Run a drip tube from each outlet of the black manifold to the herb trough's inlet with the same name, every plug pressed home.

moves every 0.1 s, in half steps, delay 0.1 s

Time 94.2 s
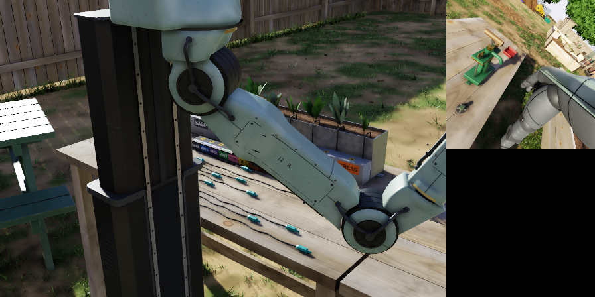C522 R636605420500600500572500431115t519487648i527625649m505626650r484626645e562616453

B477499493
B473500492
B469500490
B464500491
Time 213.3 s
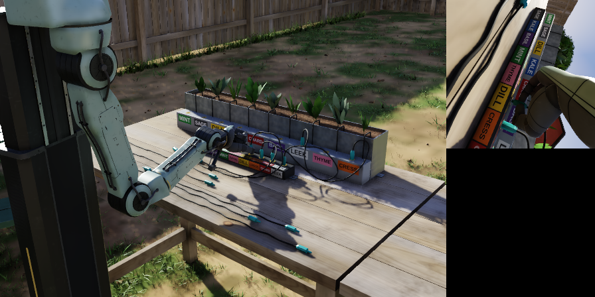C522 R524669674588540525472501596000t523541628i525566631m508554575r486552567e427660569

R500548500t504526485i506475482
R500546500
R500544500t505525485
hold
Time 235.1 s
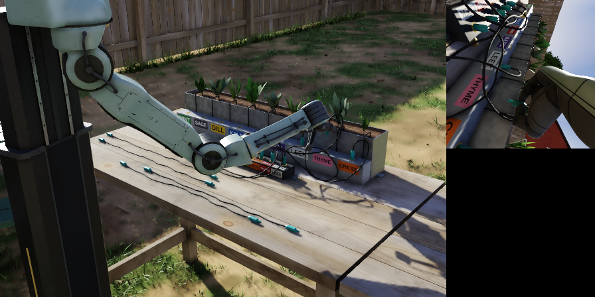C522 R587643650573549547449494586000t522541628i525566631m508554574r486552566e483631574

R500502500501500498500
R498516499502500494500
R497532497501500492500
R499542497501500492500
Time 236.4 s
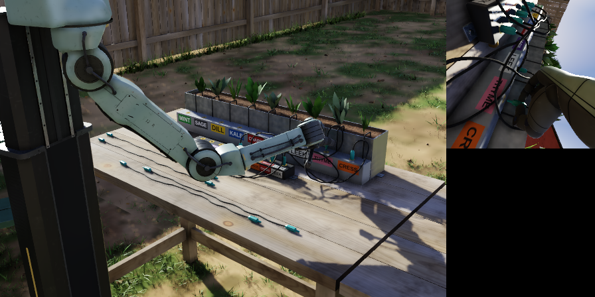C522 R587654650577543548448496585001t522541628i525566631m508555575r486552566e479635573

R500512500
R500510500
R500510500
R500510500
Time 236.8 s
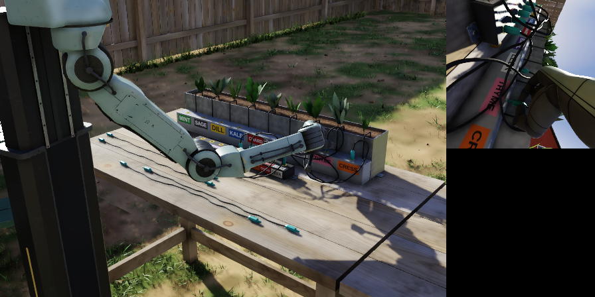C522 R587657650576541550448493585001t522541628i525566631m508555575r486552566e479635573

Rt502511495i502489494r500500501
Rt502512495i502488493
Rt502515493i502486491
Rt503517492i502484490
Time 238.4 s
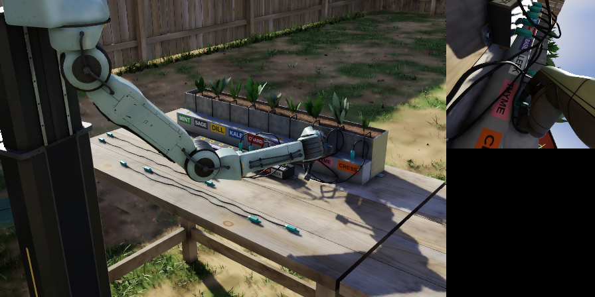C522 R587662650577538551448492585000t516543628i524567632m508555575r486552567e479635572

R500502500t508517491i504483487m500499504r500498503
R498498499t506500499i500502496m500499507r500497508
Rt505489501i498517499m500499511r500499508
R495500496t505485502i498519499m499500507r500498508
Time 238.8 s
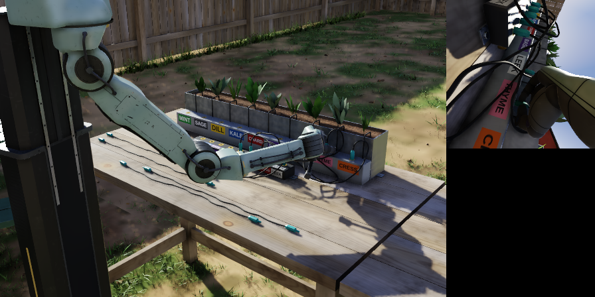C522 R587661650577540550448492585000t519542627i524569630m508553581r486549573e479636572

R491498495t503485503i498518500m499501504r500499506
R483494488t501493500i499511499m500499504
R472488483t499499499r500500501
R457470476t499501499
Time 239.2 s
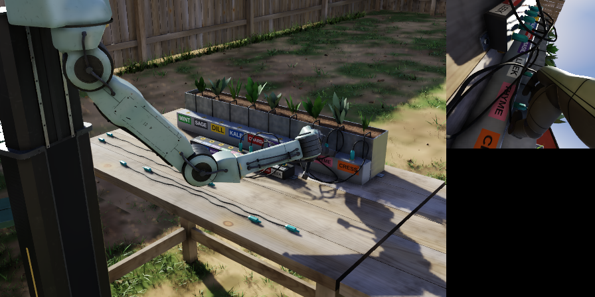C522 R584660648577540550448492585026t523527629i522590629m508553588r486548580e476638571

R445456470501502503500i500500501
R433450479503506509500i500498501
R428450494505510518500i500496501
R422454507507514525500i500495500
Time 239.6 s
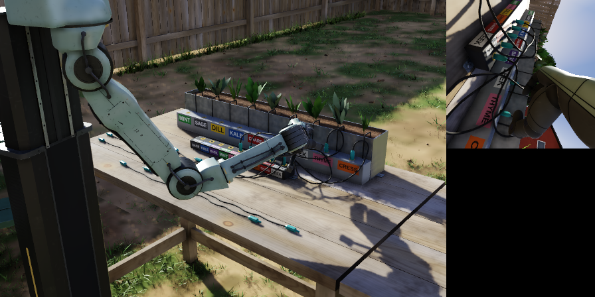C522 R571651643576543548452488587024t522527629i522590630m508552589r487548580e466646568

R414462521510516533500
R408468531511518537500
R404474537512518540500i500499500
R399478539514518540500
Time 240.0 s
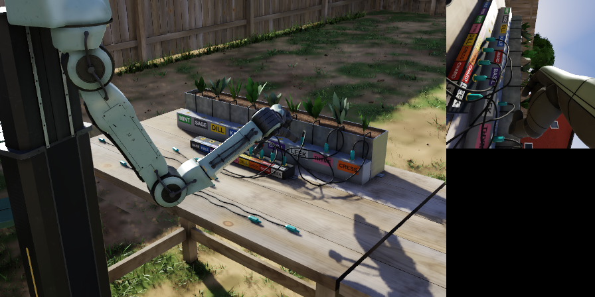C522 R551643648569559542469472591022t522527629i522586630m508552589r487548580e454652568

R396482542514518542500
R392486547515516545500
R391490551514514547500
R391494551514514547500
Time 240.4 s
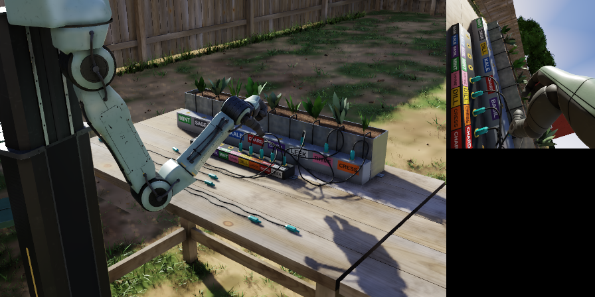C522 R527640657552575541494456589022t522528629i522585630m508552589r487548580e443656570

R393500552513516546500
R395508552510516547500
R396514555509516549500
R398520556509516549500
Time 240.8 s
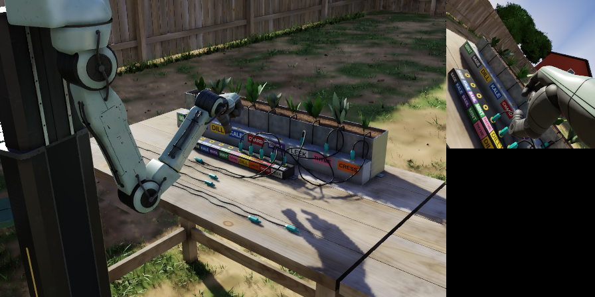C522 R502642669528586542522451584022t522528629i522585630m508552589r487548580e434658571

R400526556507518551500
R402534557504522552500
R406542556502526551500
R413548556501528549500
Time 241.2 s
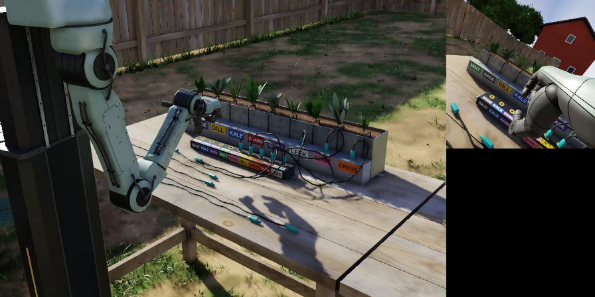C522 R478649682501590544553462576022t522528629i522585630m508552589r487548580e427659573

R422554555497530547500
R428560553495534547500
R440566550493532540500
R454570544495528530500
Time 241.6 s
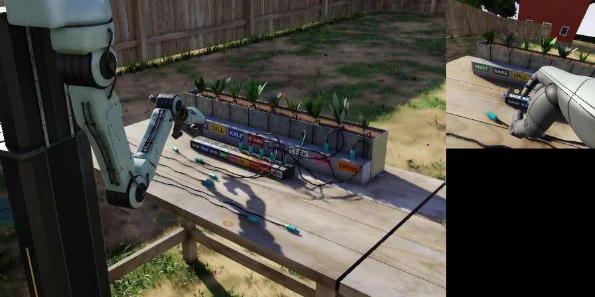C522 R460661694480588544579488560022t522528629i522585630m508552589r487548580e423659577

R469560532496520520500
R484542518499508510500
R494522506
R500508500500500500500
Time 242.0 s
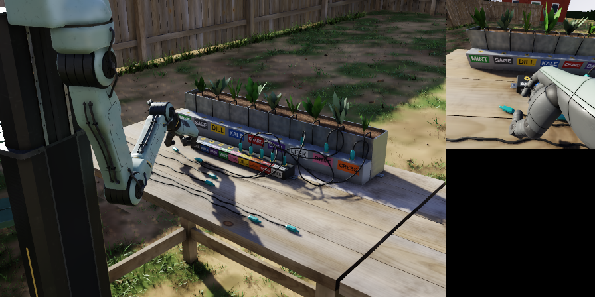C522 R454673700474586544586500551022t522528629i522585630m508552589r487548580e421658580

hold
R500500500
hold
R493516508t500503500i500497500
R483544526t500505500i501495500
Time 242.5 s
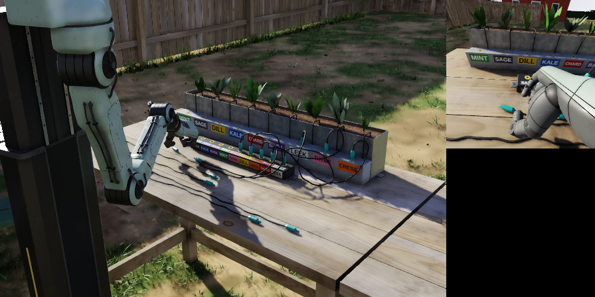C522 R454674701474586544586500551022t522528629i522585630m508552589r487548580e421658580

R481554532500502500500
R484542522i501495500
R493524510i500495500
R497512503t500501500i500495500
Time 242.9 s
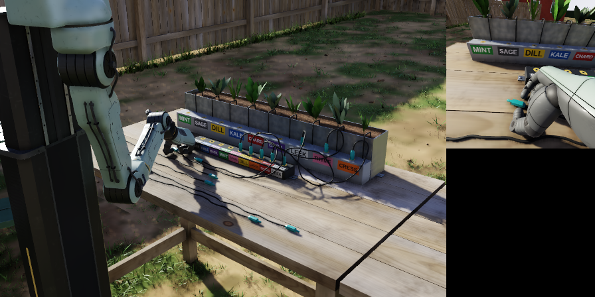C522 R450684706474586544587500550013t522533629i524578630m508552589r487548580e420658581

Rt500502500i501495500
Rt500503500i501495500
R499506502t499504500i500495500
Rt499504500i500495500
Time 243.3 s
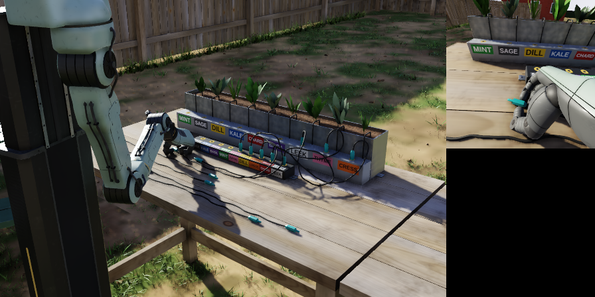C522 R450684706474586545587500550008t523535628i524572630m508552589r487548580e420658581

R500504500t499504501i500496501
R500502500t499504501i500495501
Ri500495500
Rt500501499i501498498
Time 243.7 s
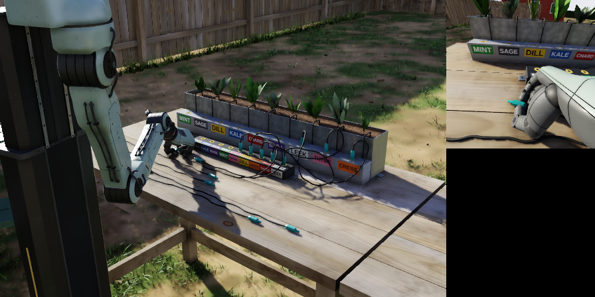C522 R450684706474586545587500550002t523538629i524567632m508552589r487548580e420658581

Rt500505497i501495496m500500497r500500497
Rt501509495i502491494m500499496r500500496
Rt501510496
R499498497t501515493i503487492m500500496r500500497
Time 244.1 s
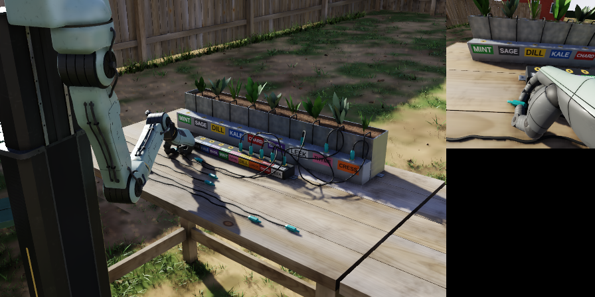C522 R450684707474586544587500550000t523539628i525566630m508552586r487548576e420658581

R499494497t502519491i504483489m500500496r500500497
R500484500t501515493i503486492m500500496r500500497
R500472500t501512495i502488494m500500496r500501497
R499454497499496496500t501509497i502490496m500500496r500501497
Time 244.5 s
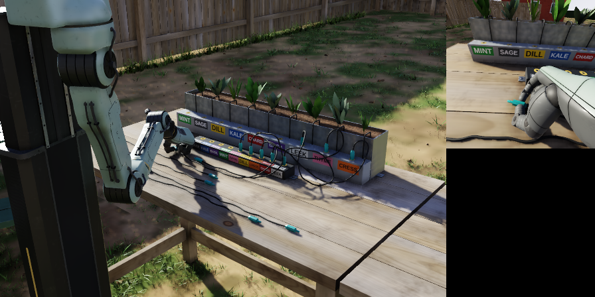C522 R450682706474586544587500550000t523540628i525566630m508551582r487549573e420658582

R498430493497492489500t501509496m500500496r500501497
R498406487497488482500t501510496m500501497r500501497
R498388480495482475500t501511495i502490494
R506384475492476466500t501513494i502488493m500502499r500501498
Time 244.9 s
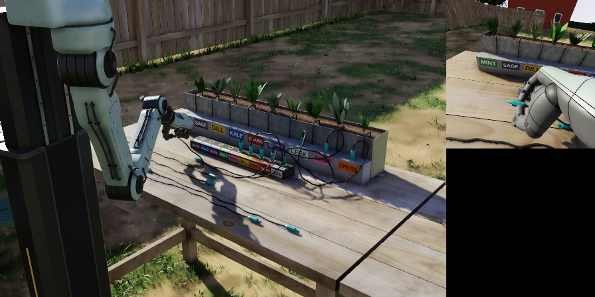C522 R450665704480589542582492556000t523540629i525566631m508552577r486550569e421657584

R521390473492470460500t502516492i502486491m500502499r500502499
R541402471491466455500t502518491i502484490
R557416472491464451500t503520489i502482488
R567432473489462448500t503522488i503480487
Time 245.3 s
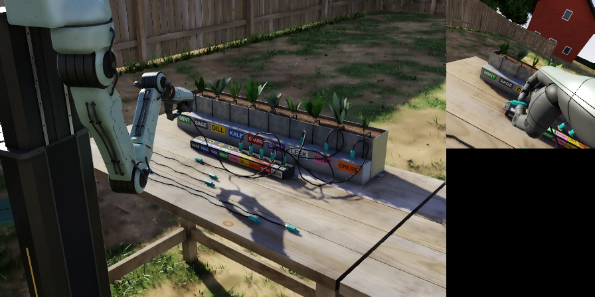C522 R457642697502594534561472574001t522540629i526566631m508554576r486552568e423654590

R572448479489460450500i504481487
R576462486486460451500t503521488
R580480494486460453500
R582498501487460456500
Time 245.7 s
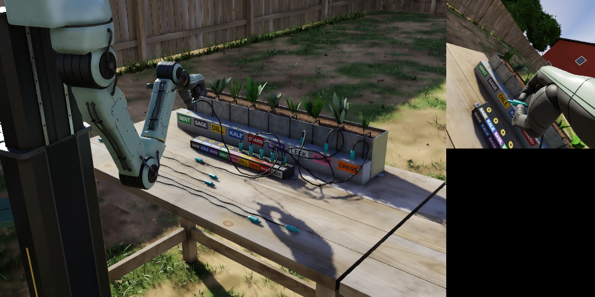C522 R475631693528591530523464590001t523540628i525566631m508554576r486552568e431652594

R584508506489460456500
R586512507491462457500
R586516507493464458500
R586518507494466458500
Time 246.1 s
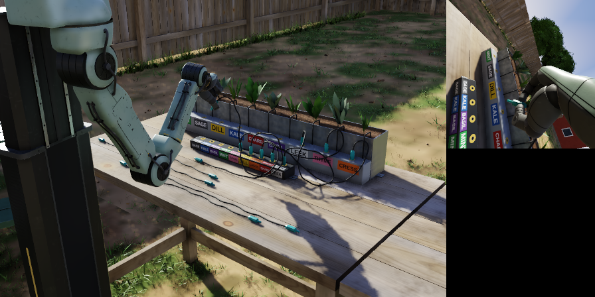C522 R495632695547581534483471594000t523540628i525566631m508554576r486552568e440650594

R586518507497468457500
R588516507499470458500
R587520509501474458500
R589524512503476459500
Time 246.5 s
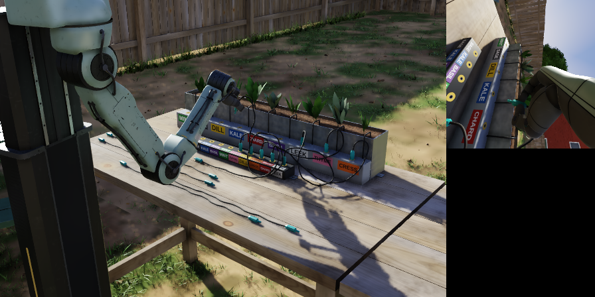C522 R515636697562565545453484587000t523540628i525566631m508554576r486552568e448647593

R579526515503482465500
R562528518503492478500
R541524517501496490500
R521516513t502522488i505479486
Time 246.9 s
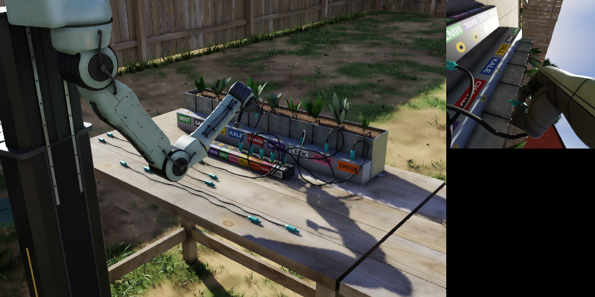C522 R531641701568550553442493581000t523540628i525566631m508554576r486552568e454645593

R508510507
Rt502519491i504482489m500500499r500500499
Rt501515493i503485492m500500498r500500498
Rt500511495i502489494
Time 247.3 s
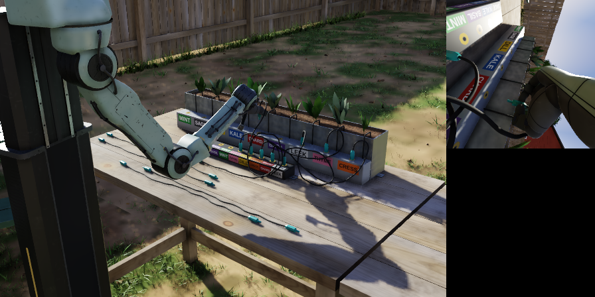C522 R534643703568549554441494581000t523540629i525566631m508554575r486552567e456643594

R499500502t501511495m499500500
R499508502501500498500i502488494m500500501r500500501
R498524499504500495500
R496538499504500495500
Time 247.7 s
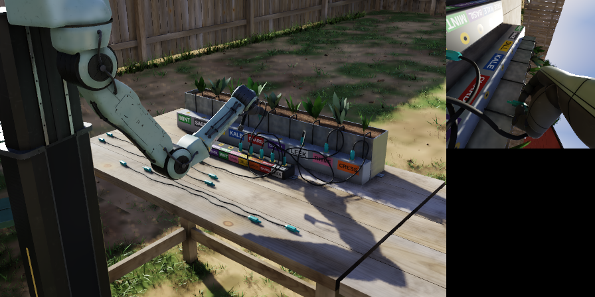C522 R533644703569548554441494581001t522540629i525565632m508554575r486552566e456643594

R496542499504500495500
R498538499504500495500
R500530500
R500518500
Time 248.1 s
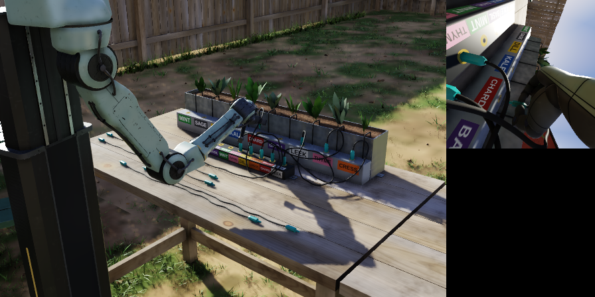C522 R533653703571544555441494581001t522540629i525565632m508554575r486552567e453646591

hold
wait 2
R500500500
hold
R498504499501500504500
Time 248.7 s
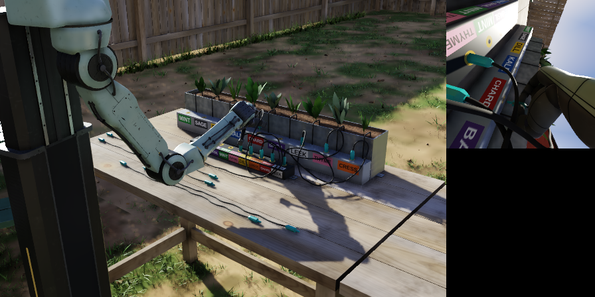C522 R533654703571544555441494581001t522540629i525565632m508554575r486552567e452647590

R498508499503500509500
R501510498
R501510498
R500512500
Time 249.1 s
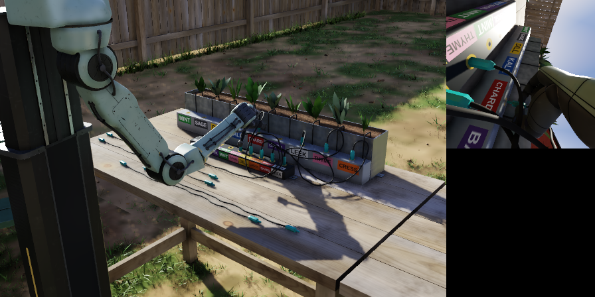C522 R533656703569546556441490580001t522540629i525565632m508554575r486552567e452647590

R500510500
hold
R500504500t502513494i503487493m500500501
Rt502516493i503485491
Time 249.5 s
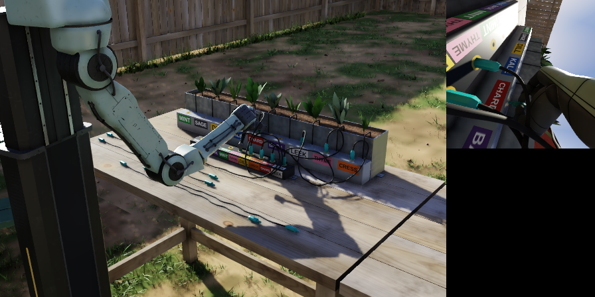C522 R533657703569546556441490580001t522540629i525565632m508554575r486552567e452647590

Rt502518491i503483489
Rt503522488i505480486
R500504500t504526485i505475482
R500506500t504528483i505474480
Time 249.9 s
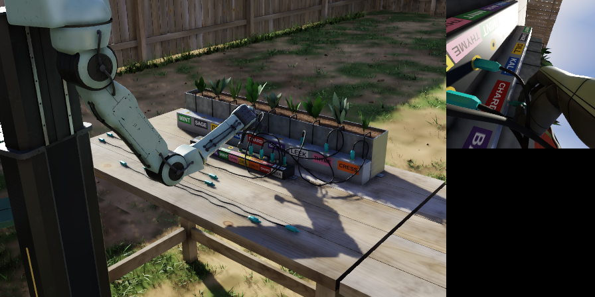C522 R533658703569546556441490580001t522540629i526565632m508554576r486552567e452647590

R500514500i506474481
R500526500
R500534500500500500500
R500540500
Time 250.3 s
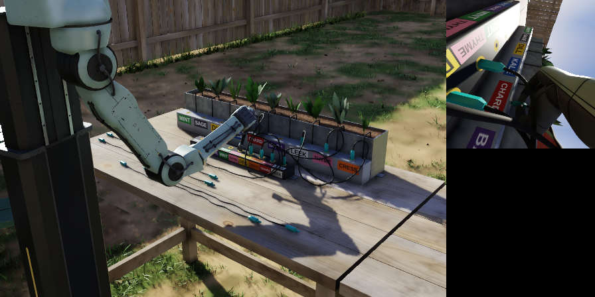C522 R533659703569546556441490580000t521541629i525566632m508554576r486552567e452647590

R500548500
R500548500
R498546499
hold
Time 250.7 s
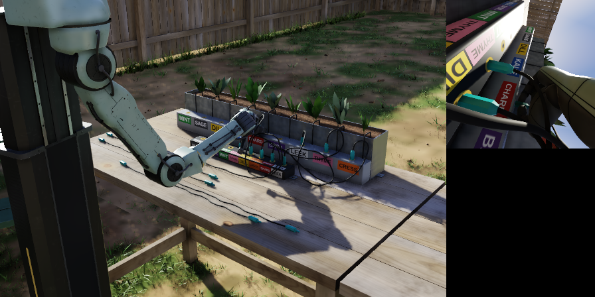C522 R533662703570544556442490580000t517542628i524566632m508554576r486552567e452647589

hold
hold
R500520500t509523487i506476482m500499501r500499501
R500502500t507507496i502494492m500499506r500498505
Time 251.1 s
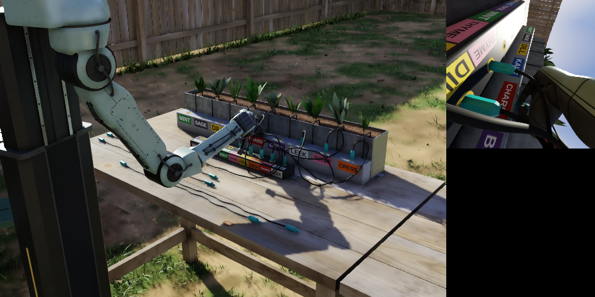C522 R533662702569545556442490580000t516542628i524566633m508554576r486552567e452647589

R500498500t505490501i498515497m500500507r500497508
R497500497t504483501i498523498m500498510r500499506
R493498496t503481502i497525500m500498506r500499507
R492496493t501488502i498512501m499500506r500499506
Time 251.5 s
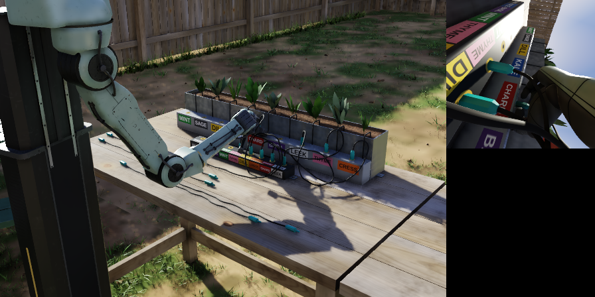C522 R533662702569546556441490580019t521530629i523584630m508552586r487549575e452648589

R487494489t500496500i499502501
R478490483t500500499m500501502
R467474473
R460460462501504503500
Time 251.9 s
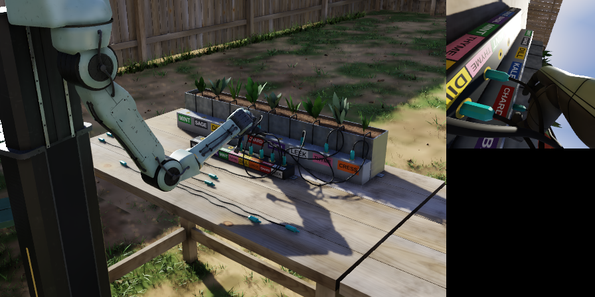C522 R529660699569546556441490580029t522523629i522590631m508553589r487548580e449649587

R467446452502514513500
R483440448503524524500
R504450449506534533500
R518464451507540538500
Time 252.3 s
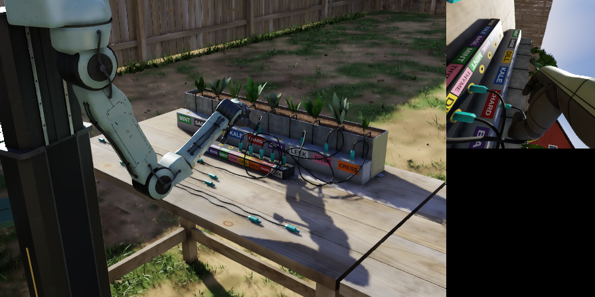C522 R523648688569554548454482587029t522523629i522590631m508553589r487548580e443653581

R522470452506542540500
R524474451510544541500
R523480449512546542500
R523484447512548542500
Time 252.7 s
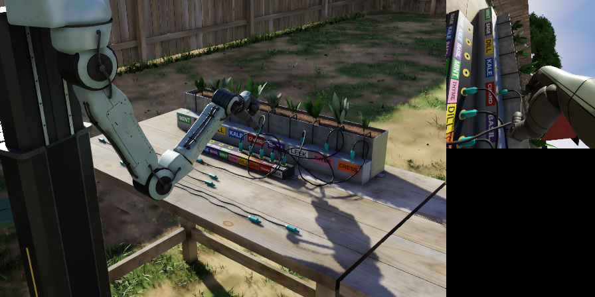C522 R528643676562572530493467594029t522523629i522590631m508553589r487548580e444653581

R524486445514552542500
R525490443516554543500
R523494440519558540500
R524496438519562538500
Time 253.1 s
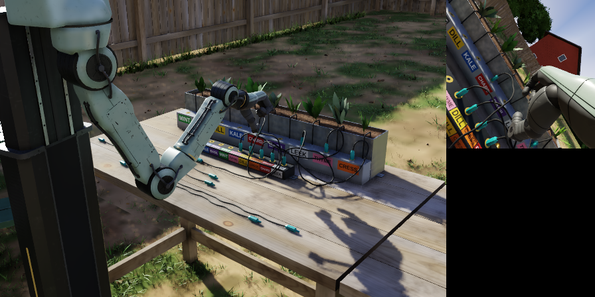C522 R532641665547586519535462585029t522523629i522590631m508553589r487548580e445653581

R523500434520564536500
R525504430523568535500
R523510428526574531500
R521514427525576527500
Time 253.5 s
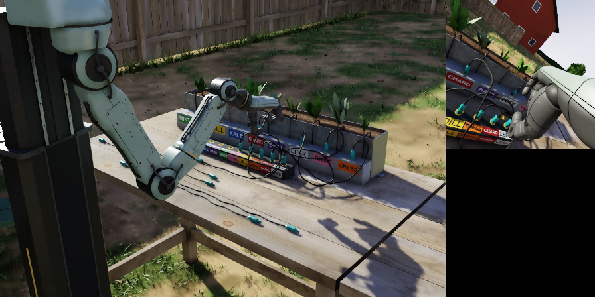C522 R537642648527595517585468543029t522523629i522590631m508553589r487548580e446653580

R517516426524576522500
R516518423526580517500
R512522422525582512500
R510524421525582508500
